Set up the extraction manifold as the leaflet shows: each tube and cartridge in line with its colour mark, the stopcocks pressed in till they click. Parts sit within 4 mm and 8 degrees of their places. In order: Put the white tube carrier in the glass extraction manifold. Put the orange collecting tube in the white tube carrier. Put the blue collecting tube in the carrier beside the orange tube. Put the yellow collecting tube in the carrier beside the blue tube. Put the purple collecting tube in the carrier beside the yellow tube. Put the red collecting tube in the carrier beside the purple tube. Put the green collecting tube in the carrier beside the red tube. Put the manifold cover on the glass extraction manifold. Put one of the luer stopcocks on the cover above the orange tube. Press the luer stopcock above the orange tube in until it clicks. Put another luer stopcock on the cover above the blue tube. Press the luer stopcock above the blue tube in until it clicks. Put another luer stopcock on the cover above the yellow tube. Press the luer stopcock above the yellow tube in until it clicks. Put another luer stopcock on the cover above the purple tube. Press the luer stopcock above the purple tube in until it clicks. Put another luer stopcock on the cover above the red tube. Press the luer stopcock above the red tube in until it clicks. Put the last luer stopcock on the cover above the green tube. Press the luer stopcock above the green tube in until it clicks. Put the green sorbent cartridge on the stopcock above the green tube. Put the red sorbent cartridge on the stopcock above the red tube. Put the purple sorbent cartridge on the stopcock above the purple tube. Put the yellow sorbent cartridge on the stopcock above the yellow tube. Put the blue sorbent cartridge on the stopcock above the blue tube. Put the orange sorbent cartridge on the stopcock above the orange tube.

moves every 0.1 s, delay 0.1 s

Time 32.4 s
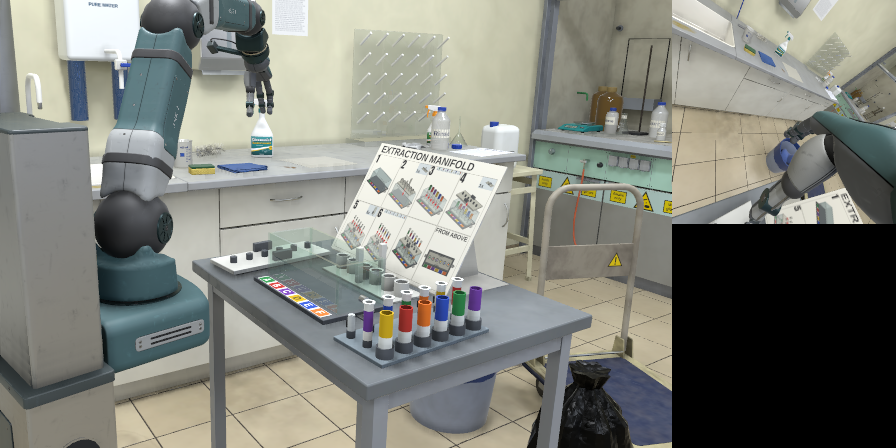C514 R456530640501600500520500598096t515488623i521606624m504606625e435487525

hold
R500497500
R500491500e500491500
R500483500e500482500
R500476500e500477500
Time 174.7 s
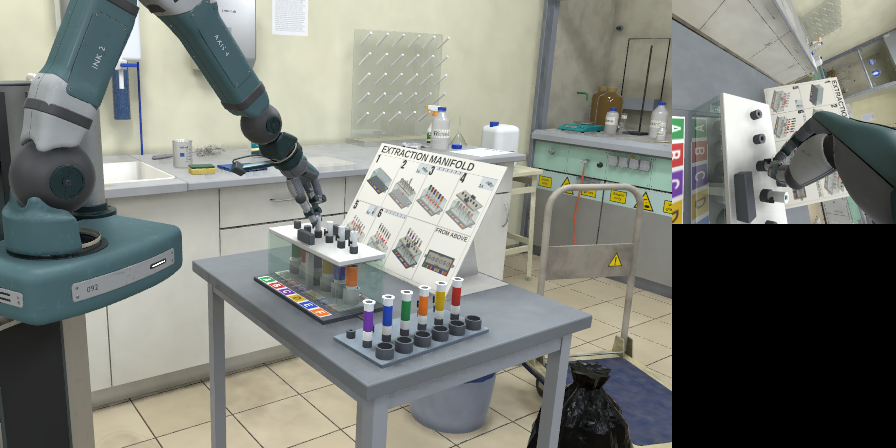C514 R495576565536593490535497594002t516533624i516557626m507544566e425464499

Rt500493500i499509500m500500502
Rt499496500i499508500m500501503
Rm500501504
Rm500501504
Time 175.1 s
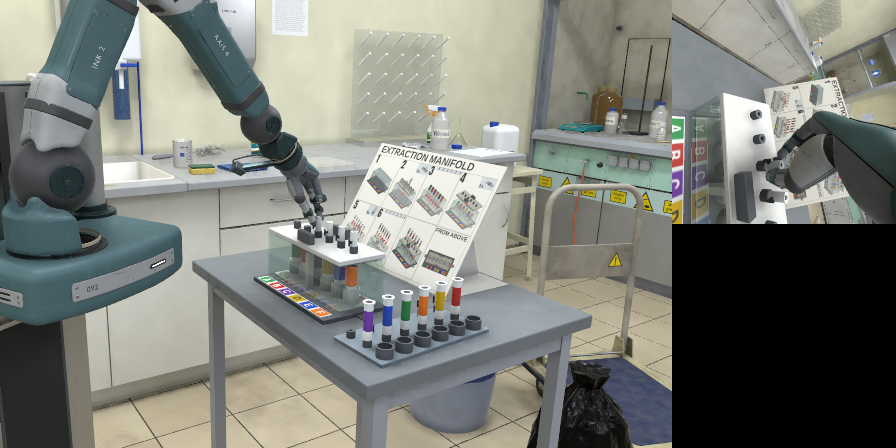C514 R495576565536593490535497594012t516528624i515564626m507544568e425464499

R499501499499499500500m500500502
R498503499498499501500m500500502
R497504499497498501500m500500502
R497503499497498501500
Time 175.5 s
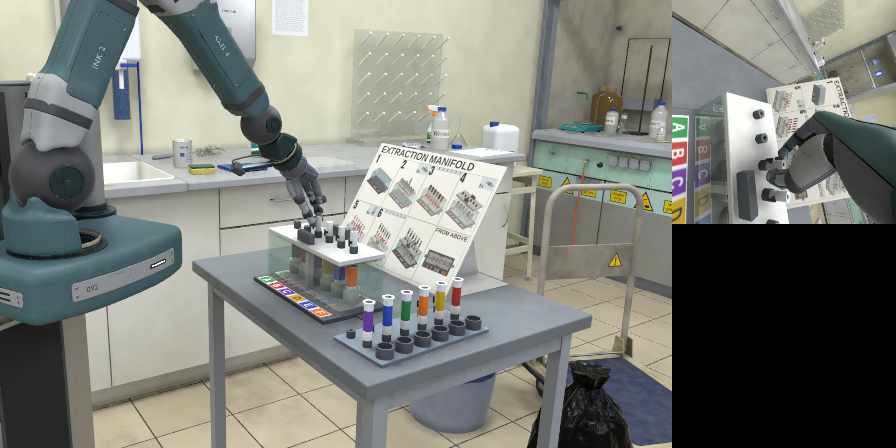C514 R495577565536593488534499594013t515528624i515566626m507544571e425464499

R497502499497498501500
R495500499498498501500m499499501
R494500499498498501500
R494499497498498501500m500499501
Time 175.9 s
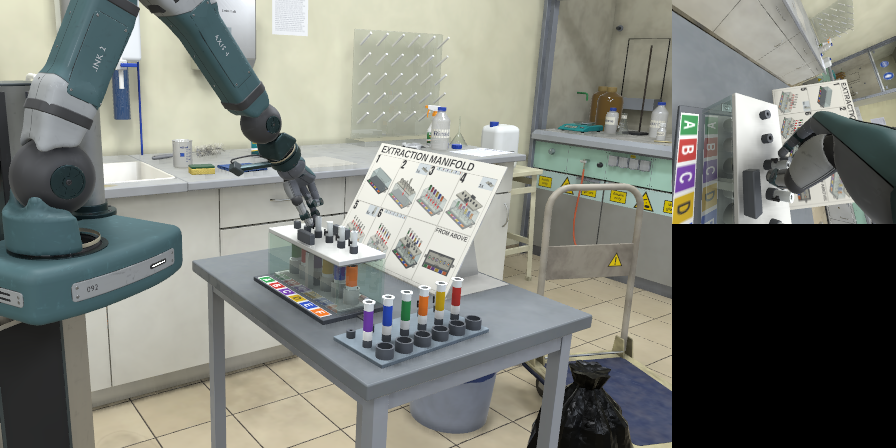C514 R493578564535593486531503595013t515528624i515566626m507544573e425464500

R495500496498499501500m500500501
R496500495498499501500
R496500495
R497499494498499501500
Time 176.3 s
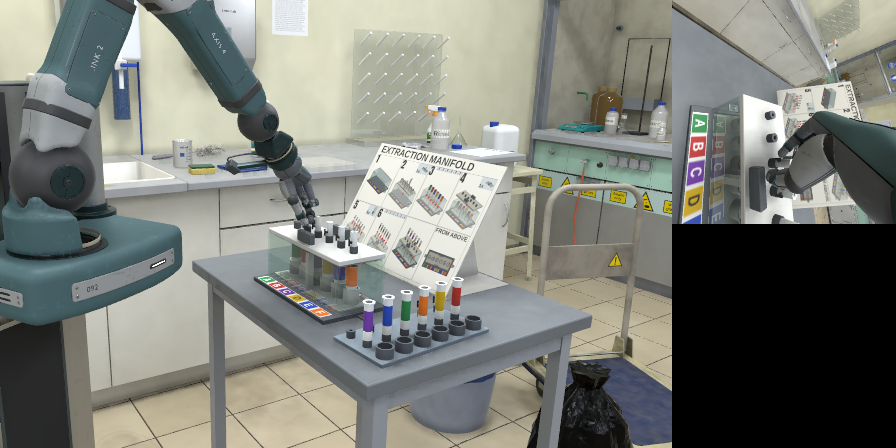C514 R491578562534592484529506596012t515528624i515566626m506544574e424463499

R498499494
R500499495499500500500
R501500496499500500500
R500500498
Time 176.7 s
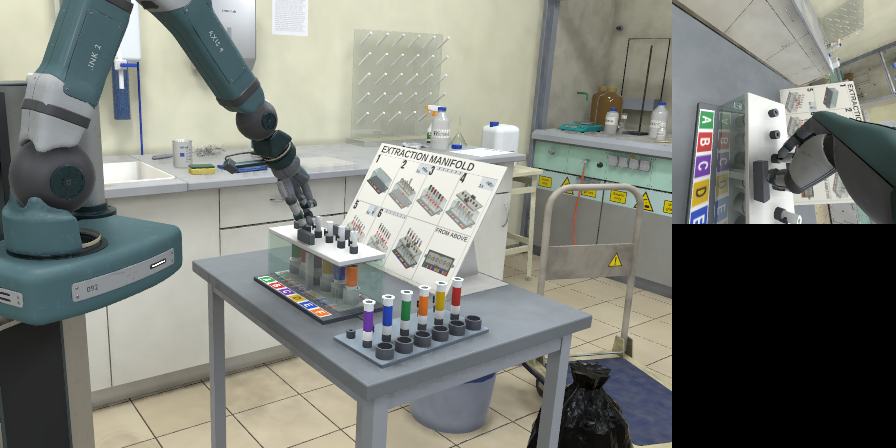C514 R490577560534592482528508596012t515528624i515566626m506544574e423463498

hold
hold
R500500499
R500500498
hold
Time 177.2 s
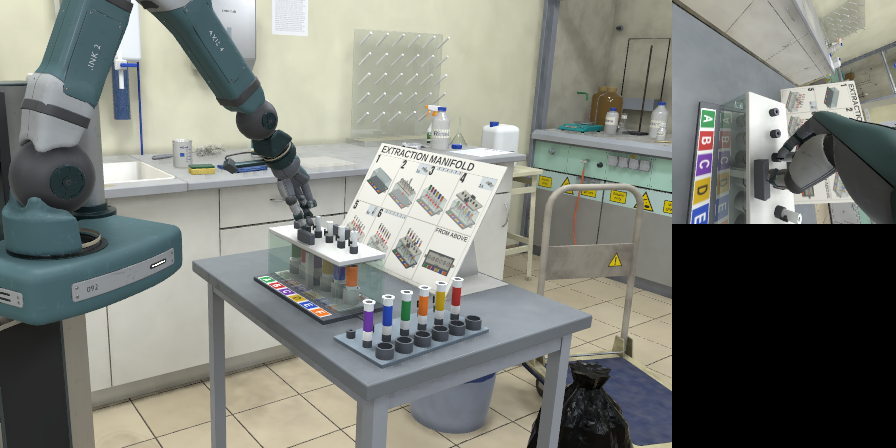C514 R490578560534592482528509596012t515528624i515566626m506544574e423463497

hold
hold
R500499501
R500497502
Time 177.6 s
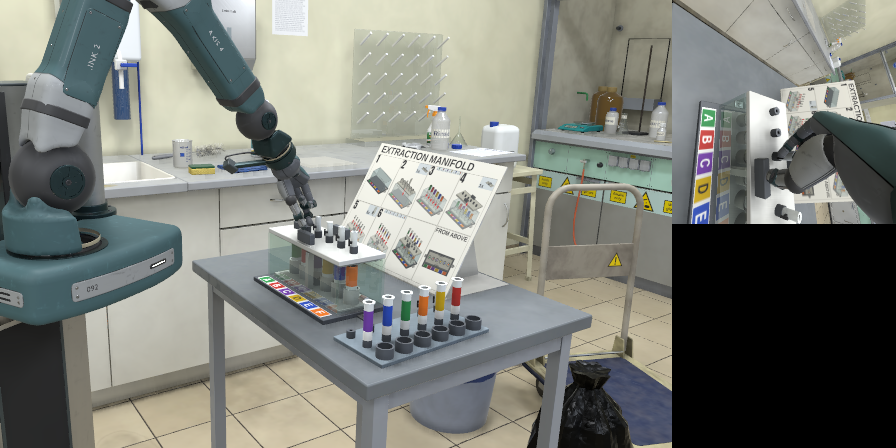C514 R490578559534592482528509595012t515528624i515566626m506544574e423463497

R500492502501500500500
R500487502502501500500
R502487500503502499500
R505489499504504499500
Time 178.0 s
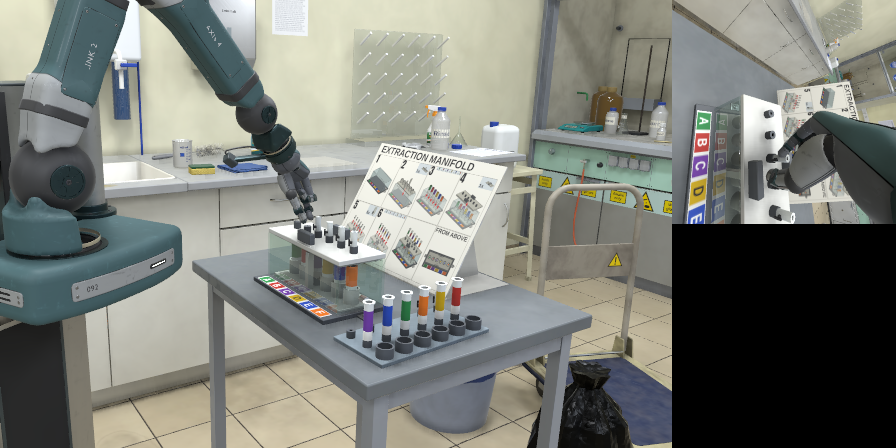C514 R490574560534592483529507595012t515528624i515566626m506544574e422462496

R508495499505505499500
R510499499504504498500
R507502499503503499500
R503503499
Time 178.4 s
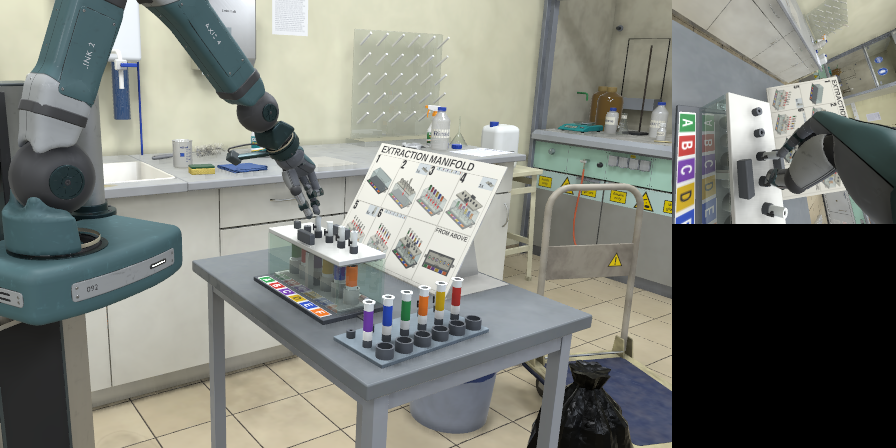C514 R494572560535593486535501594012t515528624i515566626m506544574e421462495

R501505499
R500505499
R500503500
hold
